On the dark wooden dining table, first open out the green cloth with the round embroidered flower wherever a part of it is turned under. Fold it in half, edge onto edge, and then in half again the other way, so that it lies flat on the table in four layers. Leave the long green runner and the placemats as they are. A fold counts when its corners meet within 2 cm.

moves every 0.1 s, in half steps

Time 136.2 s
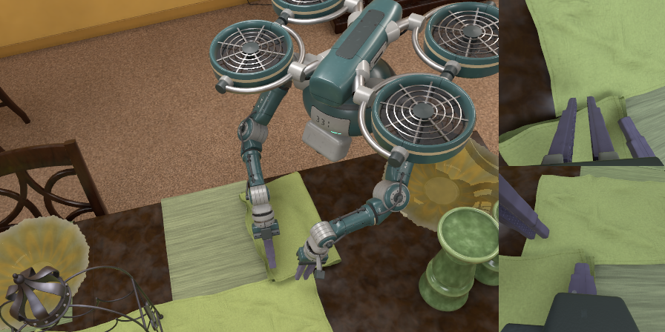C554 R475871415508577437401500487000e467816507 L496871403470595490406469488016e564811434

R478474578524500503500
R472478600533500503500
R465484613537500505500e449472548
R463492619537500505500e454470552
R460498624534500505500
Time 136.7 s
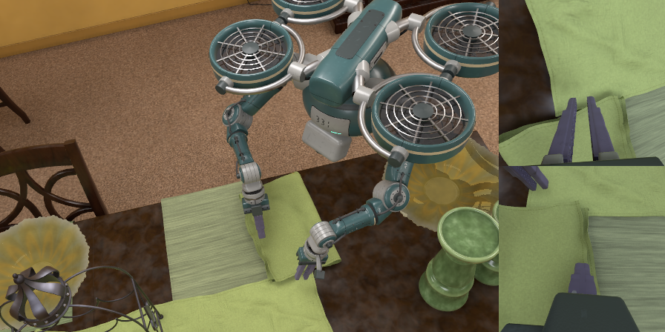C554 R467866441505591460401499487000e456811518 L496871403470595490406469488016e564811434

R459500626534500505500
R457502624533500503500
R457504622531500502500
R458510617528500502500
R461512606521500501500
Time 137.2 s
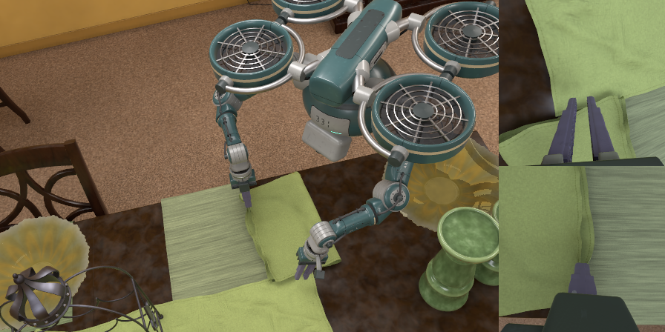C554 R456867471502599484401500487000e448804534 L496871403470595490406469488016e564811434

R467512584516500501500
R476510560510500501500
R488506530
R496502510
hold
hold
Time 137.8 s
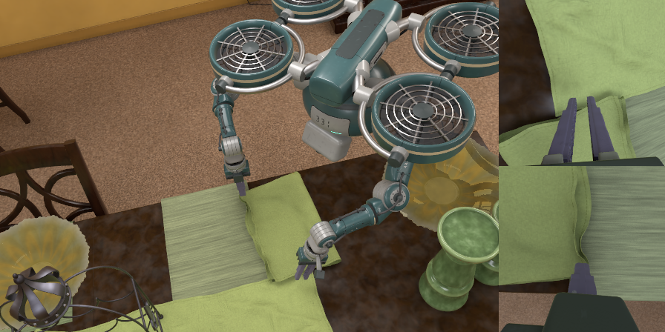C554 R452869482501599489401500487000e447801543 L496871403470595490406469488016e564811434

R501502493503500500520
R502502486503498500538
R505502480
R505502480
R505502486
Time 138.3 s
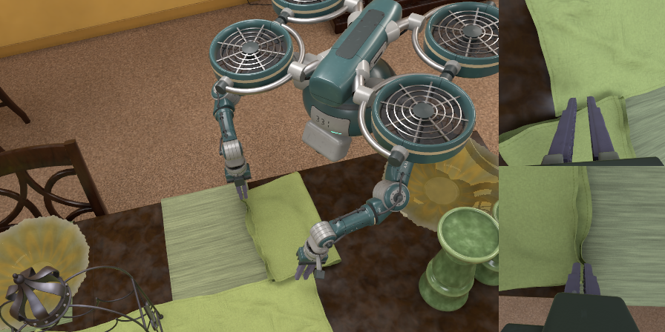C554 R453869478501600491401500486009e447803539 L496871403470595490406469488016e564811434

R504502490
hold
hold
hold
hold
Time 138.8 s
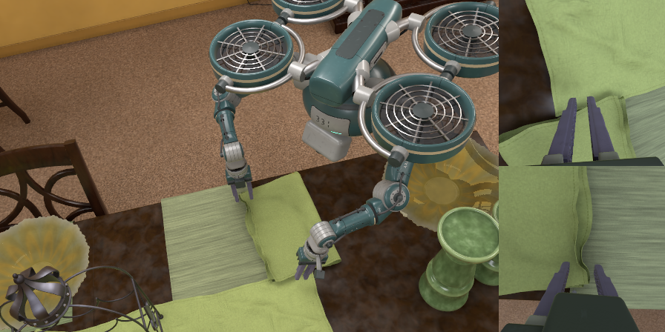C554 R453869477501600491401500487038e448803538 L496871403470595490406469488016e564811434

R504514496499500499496
R507530490497502500494
R508538488
R507536490
R504530493
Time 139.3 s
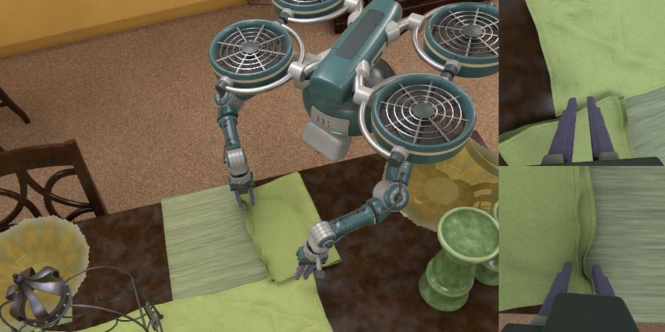C554 R455877475501599489401500487032e449806536 L496871403470595490406469488016e564811434

R501522496
R500512497
hold
R500500500500500500497
hold
hold
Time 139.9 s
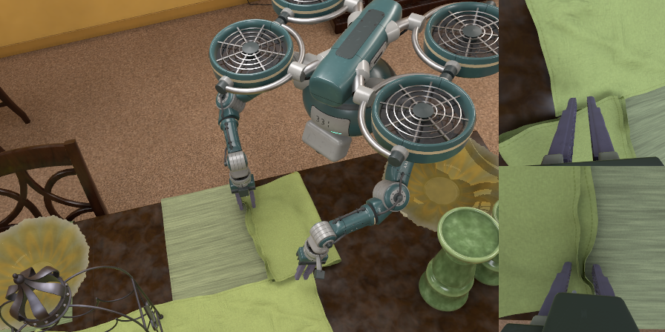C554 R455879474501599489401500487032e450808535 L496871403470595490406469488016e564811434

R499500501500500500482
hold
R500500500
hold
R500500500500500500493
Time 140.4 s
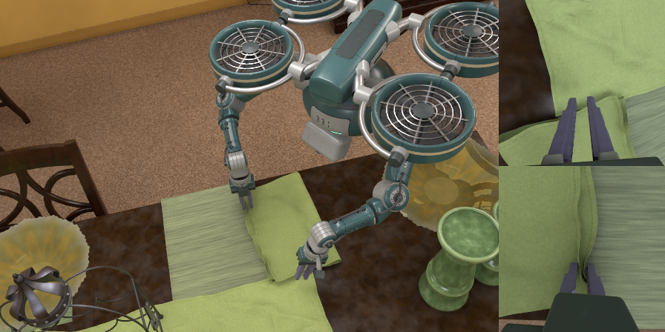C554 R455879475501599489401500487014e450808535 L496871403470595490406469488016e564811434

R500500500500500500493
hold
R500500500500500500495
hold
hold
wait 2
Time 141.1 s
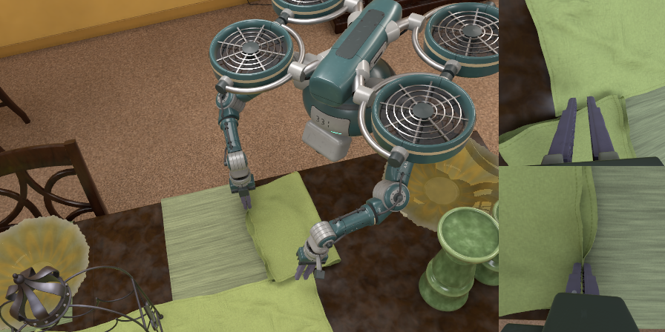C554 R455879475501599489401500487002e450808535 L496871403470595490406469488016e564811434

R499492501
R497484503500498500500
R496480510
R498484517
R499492521
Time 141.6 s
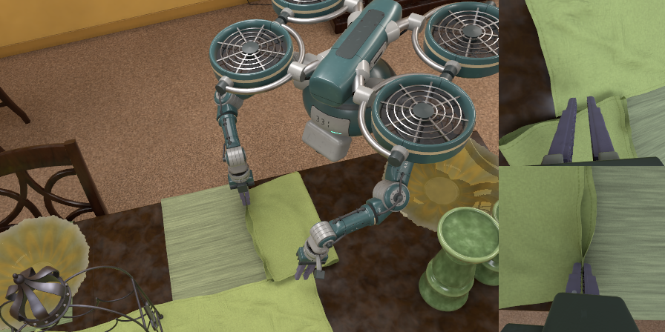C554 R454876476501599489401500486002e449806537 L496871403470595490406469488016e564811434

R498500520
R498504514
R499506510
hold
R499502504
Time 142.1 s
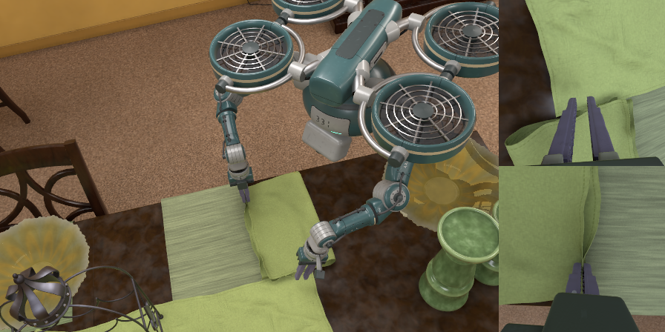C554 R454876480502599489401500486002e449805540 L496871403470595490406469488016e564811434

hold
hold
hold
R504498498
R510498495501502501500
R514500494
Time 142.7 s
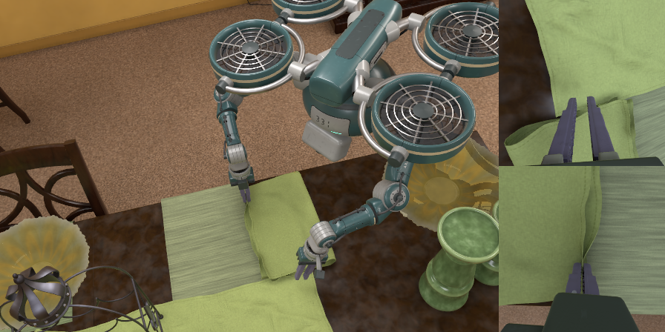C554 R455876480501599490401500487002e449805540 L496871403470595490406469488016e564811434

R515504495
R514506497
R508508497
hold
hold
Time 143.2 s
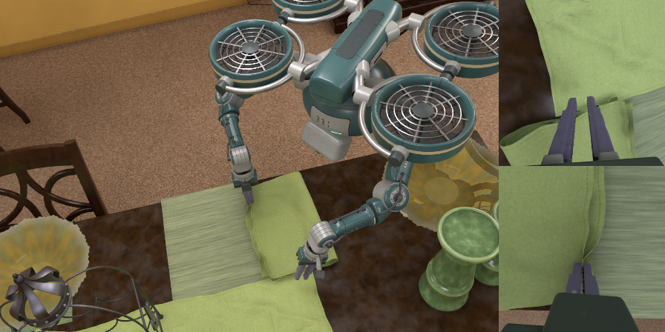C554 R457877479501600490401500487002e450807539 L496871403470595490406469488016e564811434

hold
R502504504
R502508507499498499515
R500510506
R499508504499500499519
R496506502
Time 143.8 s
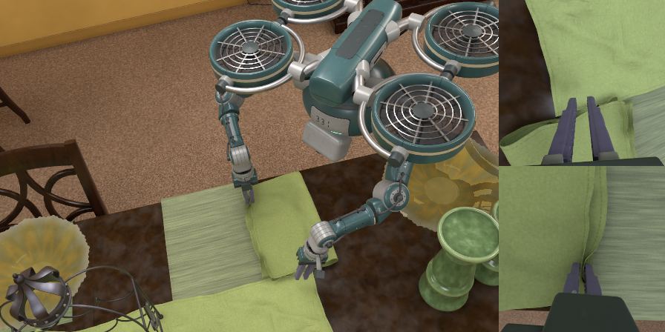C554 R457879480502599489401500487007e450807540 L496871403470595490406469488016e564811434

R493504502
R490502499
R489502498
R483500498
R480500498
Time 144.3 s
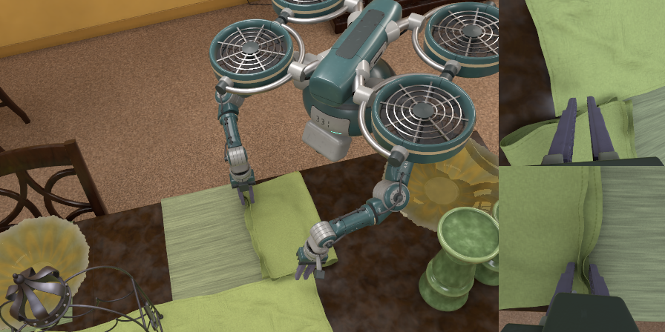C554 R455880480502599489401500487022e450806540 L496871403470595490406469488016e564811434

R476500499
R479502499
R480502501
R483498501500500500504
R489490500
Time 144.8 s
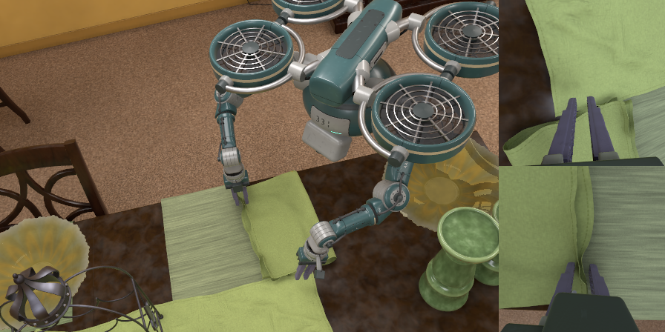C554 R450880480502599489401501487022e449806540 L496871403470595490406469488016e564811434

R494478500501500501514
R501468499
R507462498500500500518
R510464498
R511472497
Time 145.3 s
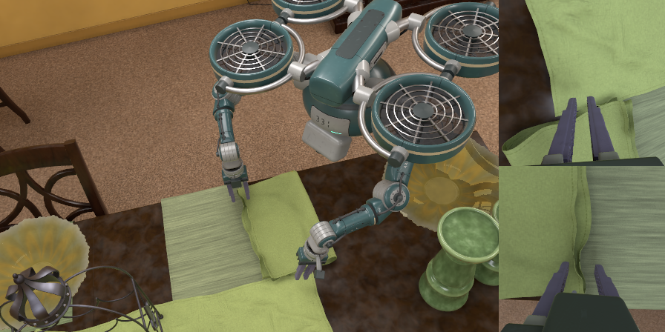C554 R450872479502599489401500487040e448803541 L496871403470595490406469488016e564811434

R507486498
hold
R500500500
hold
hold
R511490480494500500486
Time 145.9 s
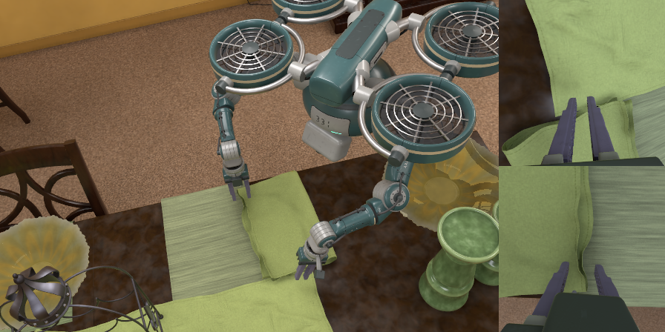C554 R451870479502599489401500487040e447802540 L496871403470595490406469488016e564811434

R523480458489500500460
R536474432482500499500
R547476418479500496500e504510460
R558484406476500497500
R562494405476500497500
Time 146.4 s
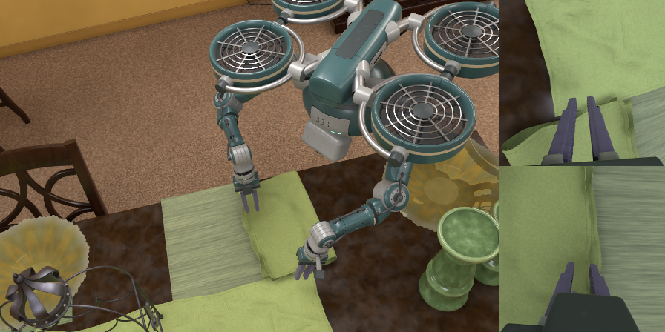C554 R462865460503596473401500487018e449805532 L496871403470595490406469488016e564811434

R566500403476500497500
R566500403476500497500
R566502403474500498500
R565502405474500498500
R562506410476500497500
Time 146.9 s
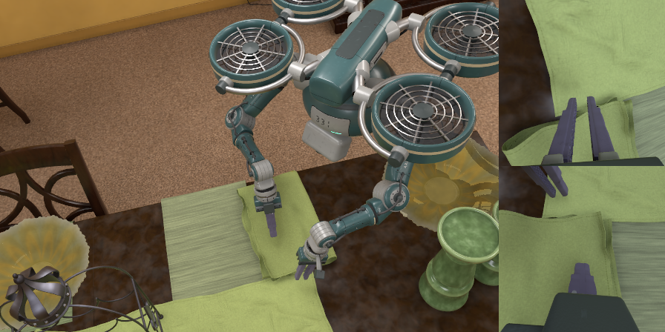C554 R479865435506588453401499487000e457813517 L496871403470595490406469488016e564811434

R558512418479500496500
R552524428483500498500
R542532438486500498500
R526534458490500499500
R512534478493500499500
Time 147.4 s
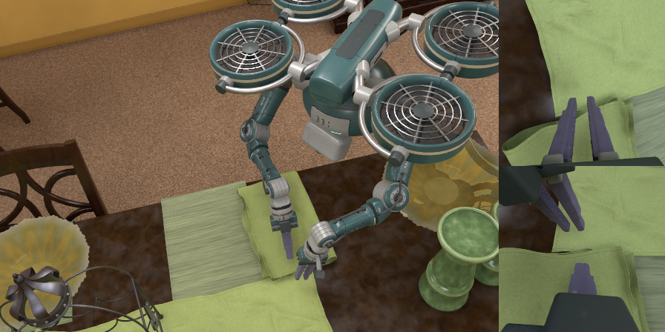C554 R489871420508582443401500487000e469818507 L496871403470595490406469488016e564811434

R503530491
R500530497
R500528500
R500526500
R497516500
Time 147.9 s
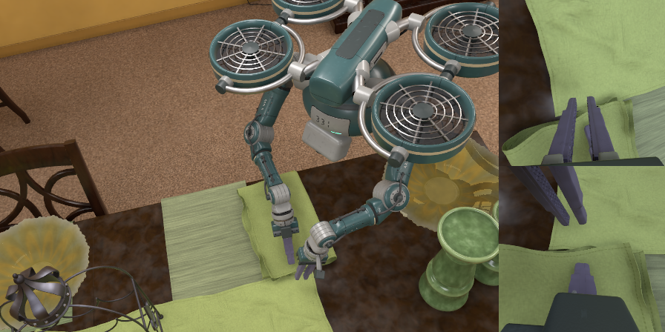C554 R490879419508581442401500487000e472820507 L496871403470595490406469488016e564811434

hold
R500500500
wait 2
R497502500
R496504499
R489502498499500501500
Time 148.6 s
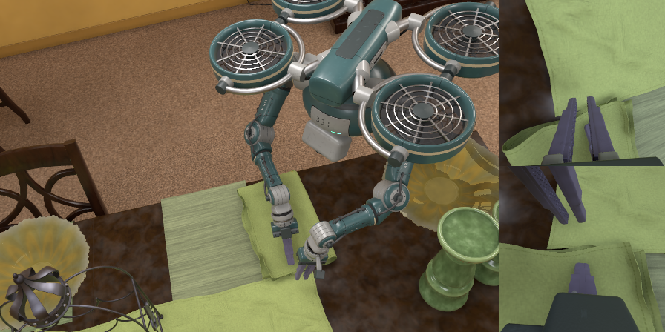C554 R489879419508581442401500487000e472820507 L496871403470595490406469488016e564811434

R486500495
R481500496
R483500495
R480500495
R483500495
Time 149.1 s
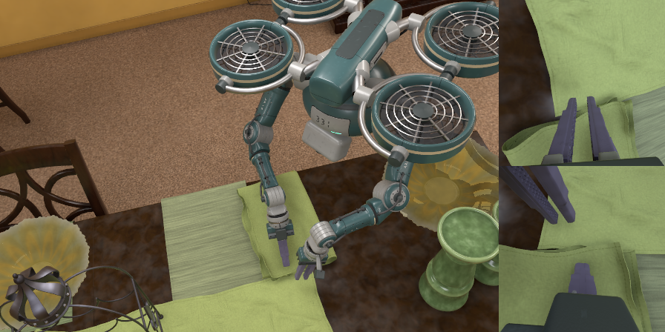C554 R485879418507581442401499487000e471819506 L496871403470595490406469488016e564811434

R489500498
hold
hold
hold
R500502500
R497502500500500497500
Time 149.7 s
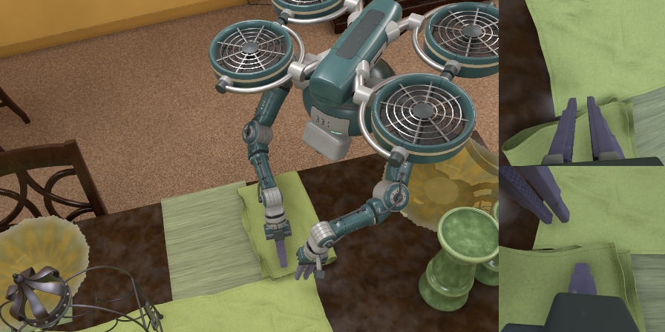C554 R484879417507581442401499487000e471818506 L496871403470595490406469488016e564811434

R493502499
R487502496
R484502496
R484500496
R489500498
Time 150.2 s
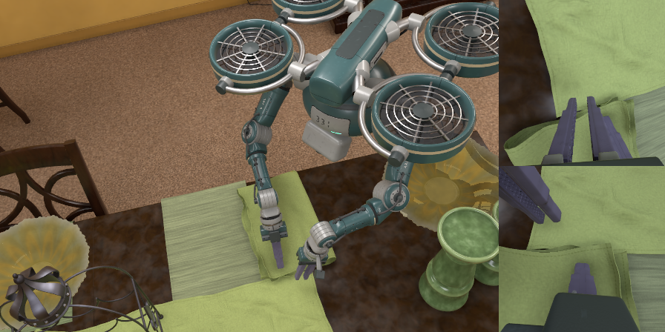C554 R481880417508581442401501487000e470817505 L496871403470595490406469488016e564811434

hold
hold
hold
R500484500501500501500
R500466500
R493454496
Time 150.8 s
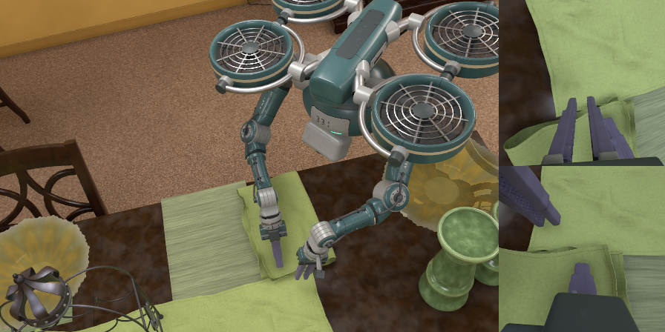C554 R481877417508581442401500487000e469817505 L496871403470595490406469488016e564811434

R487454490499500501525
R474462484494500500500
R463474481490500499540
R456488480489500498540
R458496480489500498540
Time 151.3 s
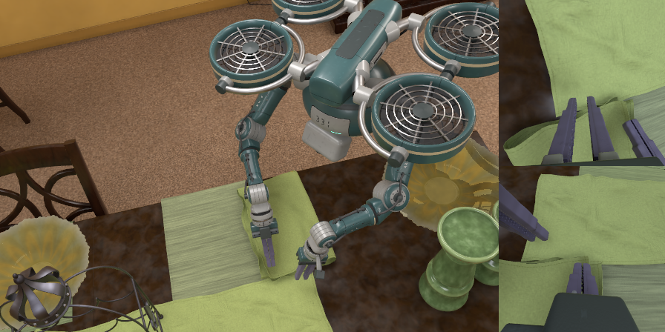C554 R473869413508578438401500487005e466813505 L496871403470595490406469488016e564811434

R471504484493500499540
R483508489497500500540
R493512493499500501538
R498514496
R500524497500500500500
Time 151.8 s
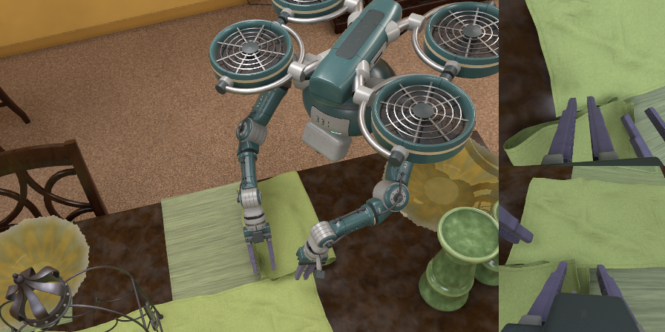C554 R469871410508576435401500487050e467813503 L496871403470595490406469488016e564811434

R501534499
R501536499
R500530500
R500518500
hold
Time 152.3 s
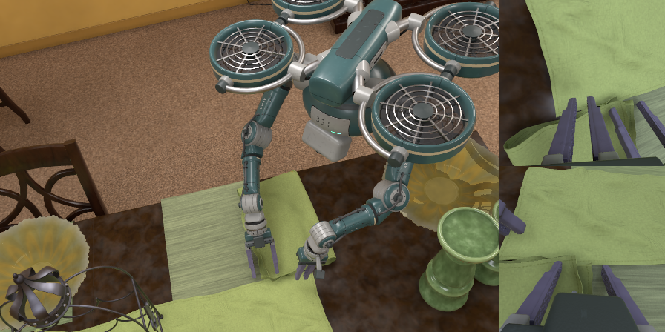C554 R469878410509576435401500487061e471814501 L496871403470595490406469488016e564811434

hold
hold
R497500500500500500490
R497500500500500500480
hold
R500502500
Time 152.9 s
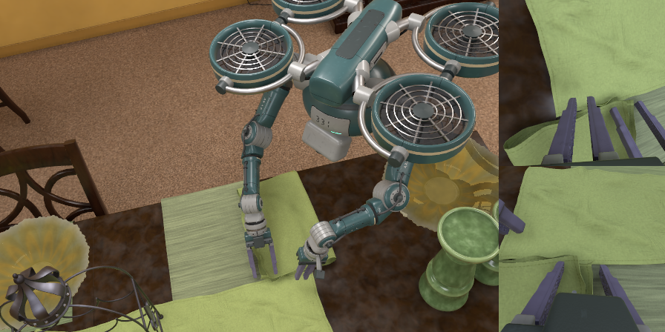C554 R469878410509576435401500487050e471814501 L496871403470595490406469488016e564811434

hold
R500500500500500500491
R503500500
R506500500500500500490
R508502500
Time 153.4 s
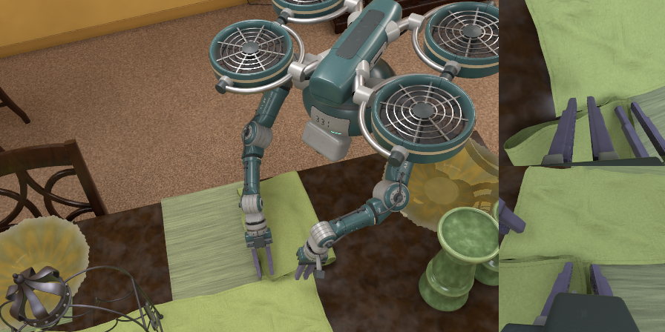C554 R469878410509576435401500487028e471814501 L496871403470595490406469488016e564811434

R510502501500500500494
R510502501
R508502500
R507500498
R506500500
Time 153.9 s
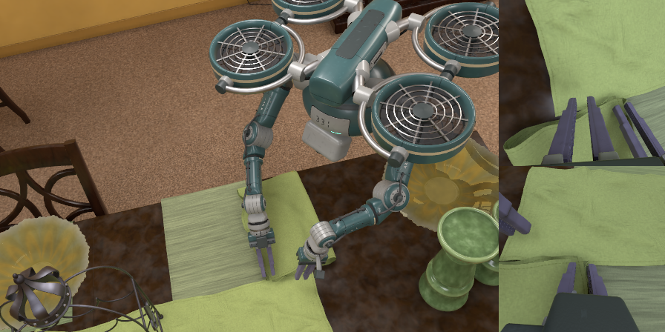C554 R471878410509576435401500487018e471815501 L496871403470595490406469488016e564811434

hold
R501500501500500500503
R500500500
hold
hold
